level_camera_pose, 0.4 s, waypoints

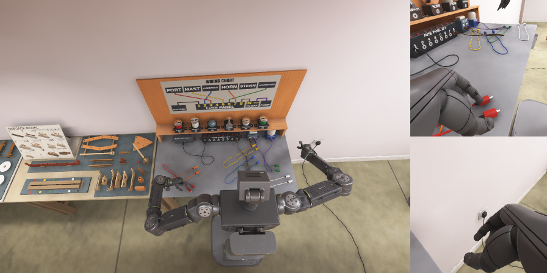R 603 1441 719, -33 81 48, 91 14 39, 12, tips 13 22 105, 13 57 106, 5 36 62, -9 33 56, -18 33 50. L -241 1468 437, 43 82 -39, -67 0 -74, 15, tips 13 -20 105, 13 -58 105, 5 -36 63, -8 -34 55, -18 -33 50. Base. Camera 1538, -6 87 50, 100 6 0
R651860430467581548591514539012t500500500i500500500m500500500r500500500l500500500 L440867359543582461433500426015t500500500i500500500m500500500r500500500l500500500 B500500500

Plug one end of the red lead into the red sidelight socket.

L446878361542582461432500427015i500499501
